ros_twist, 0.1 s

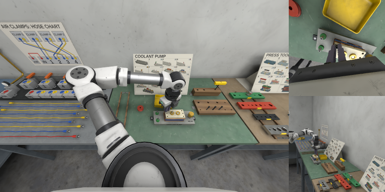R 574 -137 80, 0 0 -100, 51 -86 0, 8. Base. Head 0 49. Camera 248 0 576, 66 0 -75, 0 -100 0

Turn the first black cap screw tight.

twist: {linear: {x: -0.005, y: 0.001, z: -0.001}, angular: {x: 0.00, y: 0.01, z: -2.24}}
gripper: {position: 0.000}
cmd_vel: {linear: {x: 0.000, y: 0.000}, angular: {z: 0.00}}
head: {pan: 0.00, tilt: 0.00}
